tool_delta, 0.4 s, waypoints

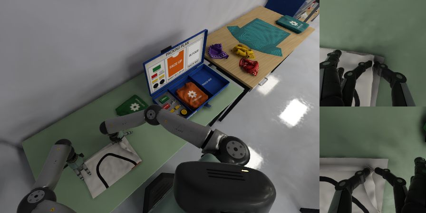R -264 1026 344, 1 100 7, 70 -6 71, 9, tips 0 -15 144, 23 94 136, 0 12 146, -23 95 136. L -493 1029 159, -6 99 -14, -66 7 75, 0, tips 0 10 146, 23 -78 145, 0 -7 148, -23 -77 145. Base. Camera 1053, 2 85 52, 100 -3 0

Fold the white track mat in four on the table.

R499503500500500500518t500492500i500508494m500510500r500508493 L500500500t500481491i500500500m500529483r500500500 B500500500
